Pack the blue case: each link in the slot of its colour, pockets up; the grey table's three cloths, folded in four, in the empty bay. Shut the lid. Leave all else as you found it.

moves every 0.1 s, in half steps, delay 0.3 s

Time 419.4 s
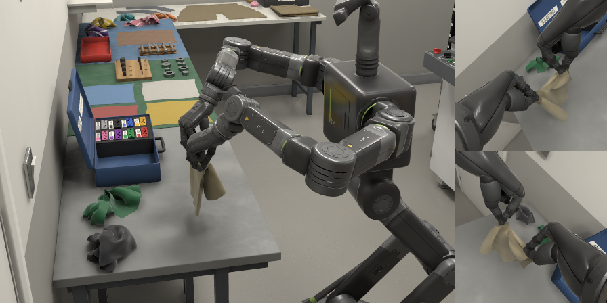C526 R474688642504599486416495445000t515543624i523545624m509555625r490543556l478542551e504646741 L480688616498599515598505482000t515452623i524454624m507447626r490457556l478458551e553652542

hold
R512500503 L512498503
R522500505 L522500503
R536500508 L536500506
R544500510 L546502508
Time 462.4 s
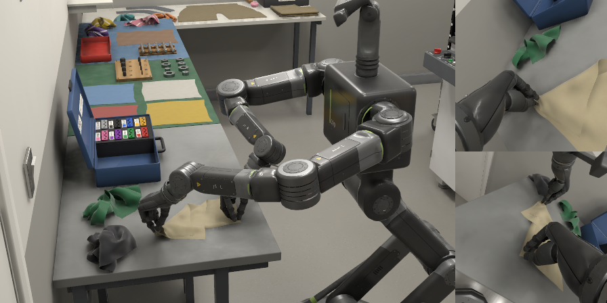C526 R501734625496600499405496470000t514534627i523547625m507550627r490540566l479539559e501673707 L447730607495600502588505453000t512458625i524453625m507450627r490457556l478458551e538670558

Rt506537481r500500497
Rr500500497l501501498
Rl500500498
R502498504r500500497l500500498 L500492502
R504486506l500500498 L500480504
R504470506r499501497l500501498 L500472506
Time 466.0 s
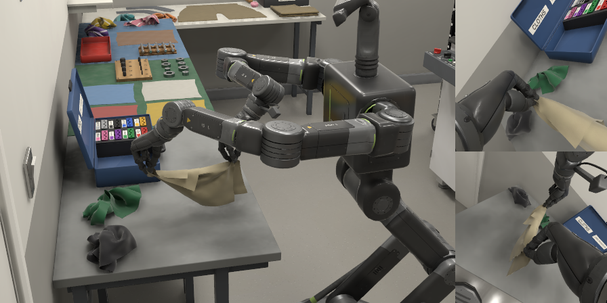C526 R500694645495600499405495470000t514541624i523543623m507551627r490543556l478541551e500651726 L441694630495600502593505463000t512458625i524453625m507450627r490457556l478458551e529651572

R502486510 L502488510500498502500
L502494502
hold
hold
hold
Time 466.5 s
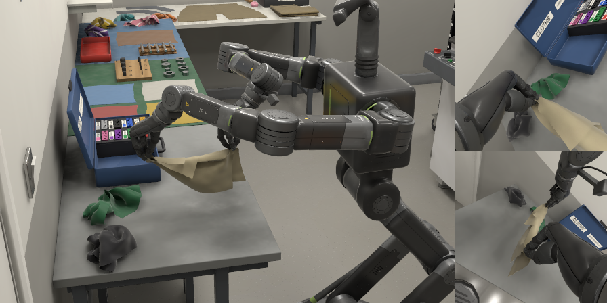C526 R500689650496600499405495470000t514541624i523543623m507551627r490543556l478541551e502648734 L439689637495600501595505468000t512457624i524453625m507450628r490457556l478458551e527647579

hold
hold
hold
R502498498 L502498498
hold
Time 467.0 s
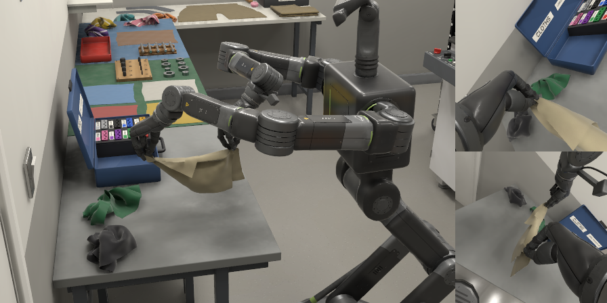C526 R500689650496600499405496470000t514541624i523543623m507551627r490543556l478541551e502648734 L439689637495600501595506468000t512457624i524453625m507450628r490457556l478458551e527646579

R502498498
L504498498
hold
hold
L502496500
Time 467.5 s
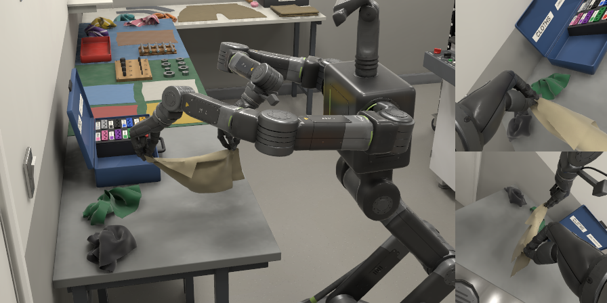C526 R500689650496600499405496470000t514541624i523543623m507551627r490543556l478541551e502648733 L439689636495600502595506468000t512457624i524453625m507450628r490457556l478458551e527647579

hold
hold
hold
hold
hold
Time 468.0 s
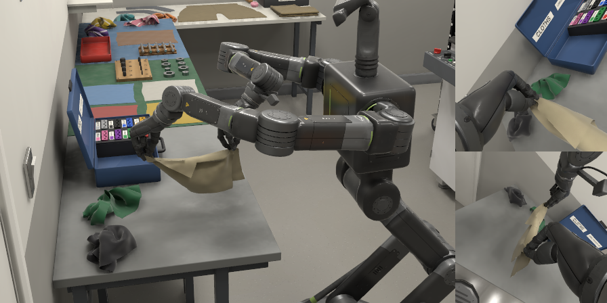C526 R500689650496600499405496470000t514541624i523543623m507551627r490543556l478541551e502648733 L439689636495600502595506468000t512457624i524453625m507450628r490457556l478458551e527647579

hold
hold
hold
hold
hold
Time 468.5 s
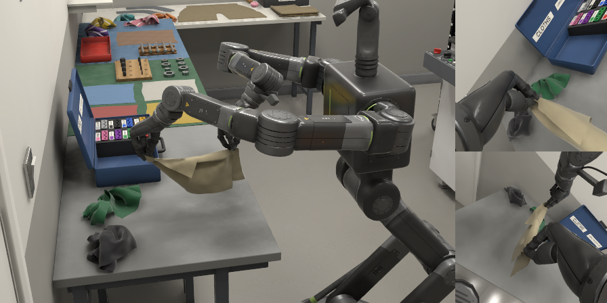C526 R500689650496600499405496470000t514541624i523543623m507551627r490543556l478541551e502648733 L439689636495600502595506468000t512457624i524453625m507450628r490457556l478458551e527646579

hold
hold
hold
hold
hold
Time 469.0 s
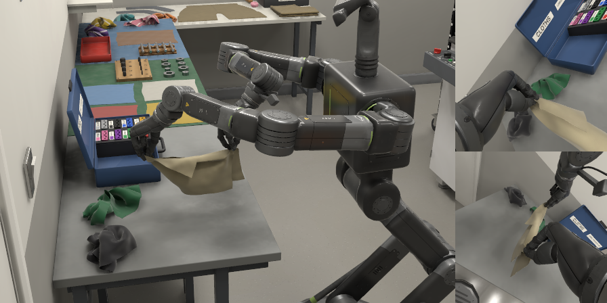C526 R500689650496600499405496470000t514541624i523543623m507551627r490543556l478541551e502648733 L439689636495600502595506468000t512457624i524453625m507450628r490457556l478458551e527646579

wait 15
R498484502498498504500 L506502498502502498500
R494468506496498510500 L512506497506504496500
R489450512493496518500 L516512495510506494500
R485438515493496522500 L518514495512508495500
R481424519491494528500 L520516495514510495500
R477418521491494530500e522468543 L524518495516512495500
R471416519491494532500 L526520495518512493500
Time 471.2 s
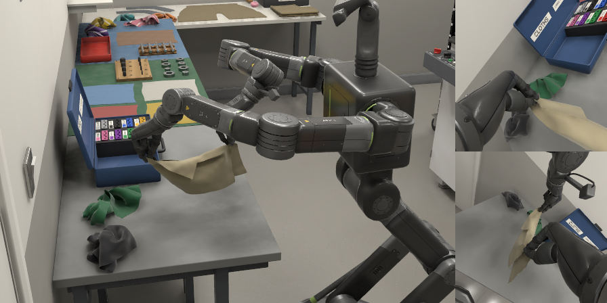C526 R498684651489599496406489469000t514541624i523543623m507551627r490543556l478541551e503646736 L441691636497600505594505466000t512457624i524453625m507450628r490457556l478458551e527648577

R463418518489494532500 L530522495518514491500
R451426514487492531500 L530518497519514489500
R441436513487492531500 L530516499516512491500
R437444511489492532500 L526512501514512491500
R442448509489492530500e516512535 L524510501512510493500e507518488
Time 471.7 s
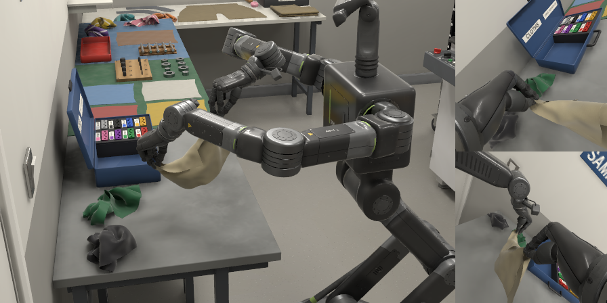C526 R489664655465593486414463466000t514541624i523543623m507551627r490543556l478541551e508639746 L447696635504598519590505457000t512457624i524453625m507449628r490457556l478458551e530656569

R450454508489494524500 L522508501512508493500e506512490
R460462506491496520500 L520506503510508494500e506514492
R474474503493496514500 L516504501506506496500
R482482503496498510500 L510502500504504496500
R492490502498498506500 L506500500
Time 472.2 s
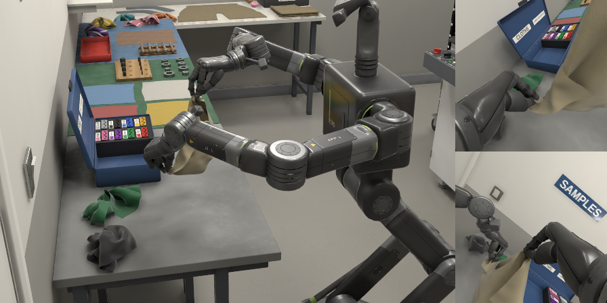C526 R473649657445579474428439466000t514542624i523544623m507551627r490543556l478541551e512642756 L453699636513594531586505449000t511456624i524453625m507449628r490457556l478458551e532662565

R498496500 L504500500
R502496500500500502500
hold
hold
hold
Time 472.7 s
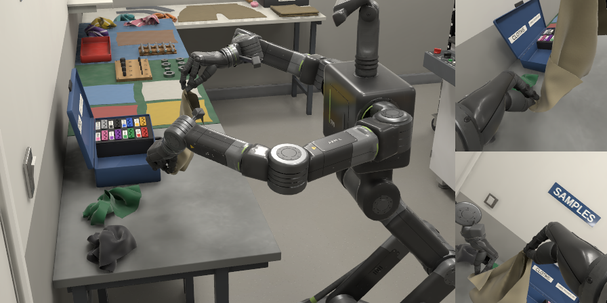C526 R469645658440574470433433467000t514542624i523544623m507551627r490543556l478541551e513644758 L455700637517593534584504447000t511456624i524453625m507449628r490457556l478458551e533664565

R502498498
hold
hold
hold
hold
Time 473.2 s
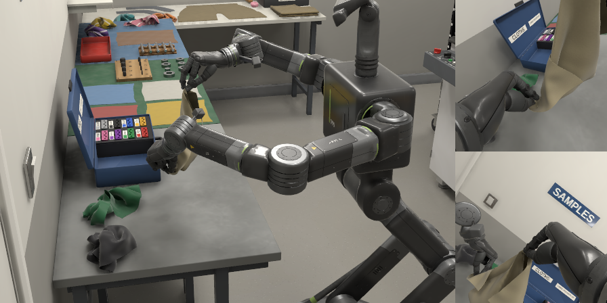C526 R468645658440574470434433467000t514542624i523544623m507551627r490543556l478541551e513644758 L455700637517593534585504447000t511456624i524453625m507449628r490457556l478458551e533664564

hold
hold
hold
hold
hold
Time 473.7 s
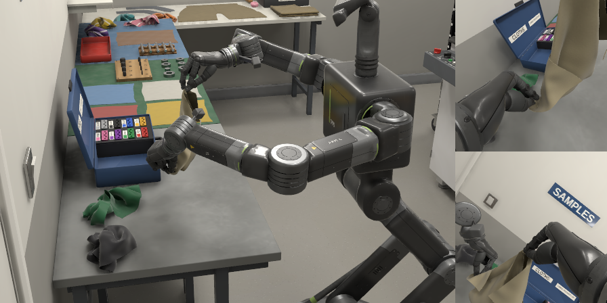C526 R468645658440574470434433467000t514542624i523544623m507551627r490543556l478541551e513644758 L455700637517593534585504447000t511456624i524453625m507449628r490457556l478458551e533664564

hold
hold
hold
hold
hold
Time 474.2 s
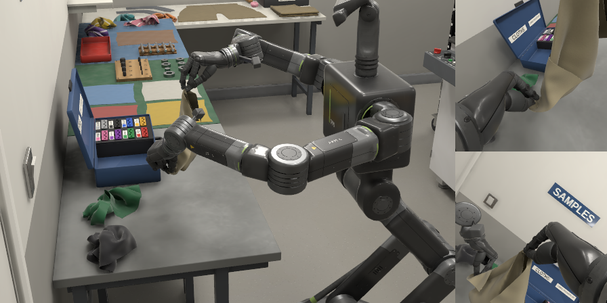C526 R468645658440574470434433467000t514542624i523544623m507551627r490543556l478541551e513644758 L455700637517593534585504447000t511456624i524453625m507449628r490457556l478458551e533664564

hold
hold
hold
hold
hold
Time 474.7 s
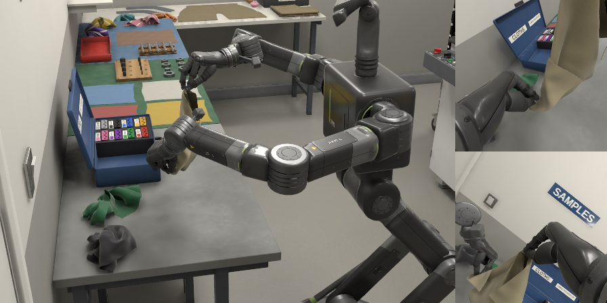C526 R468645658440574470434433467000t514542624i523544623m507551627r490543556l478541551e513644758 L455700637517593534585504447000t511456624i524453625m507449628r490457556l478458551e533664564

hold
hold
hold
R502498500 L504496498502506504500
R500498500 L508496496502512506500
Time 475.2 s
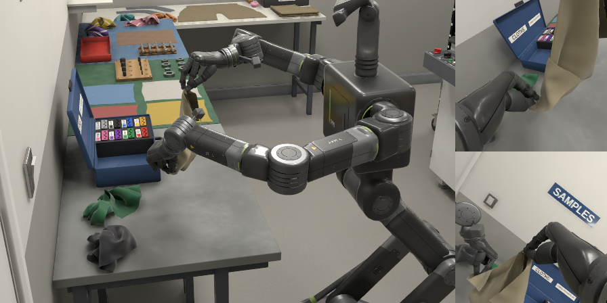C526 R468645658440574470434433467000t514542624i523544623m507551627r490543556l478541551e513644758 L455700637517593534585504447000t511456624i524453625m507449628r490457556l478458551e533664564

R498500502 L510494494502518508500
R498500502 L512492497501522512500
L512494497501526514500
R500498502 L514492497501530516500
R498500502 L514490495501532516500t509467482
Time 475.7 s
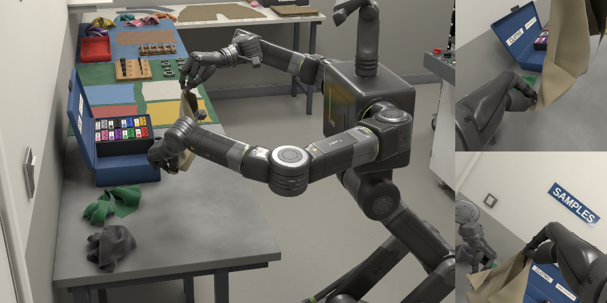C526 R468645658440574470434433467000t514542624i523544623m507551627r490543556l478541551e513644758 L456699636516593533580507441000t511456624i524454624m507448628r490457556l478458551e533665564

R498500502 L514490495503534516500
R504498500 L502498500500500500500
R506496498 Lt510470484m496526484
L498500500
hold
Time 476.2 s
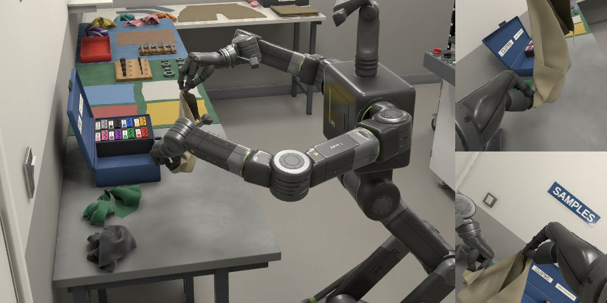C526 R467646658440574470434433467000t514542624i523544623m507551627r490543556l478541551e513645759 L459698635513594531568514428000t509452622i523455624m507445630r490457556l478458551e534667563

hold
hold
hold
hold
L502498498500500502500
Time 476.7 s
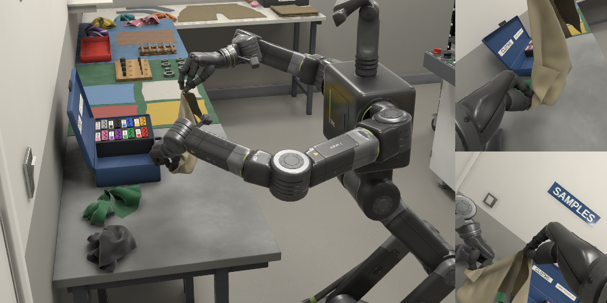C526 R467646658440574470434433467000t514542624i523544623m507551627r490543556l478541551e513644758 L458698635513594531568514428000t509451622i523456623m508444630r490457556l478458551e534667563

hold
hold
hold
hold
hold
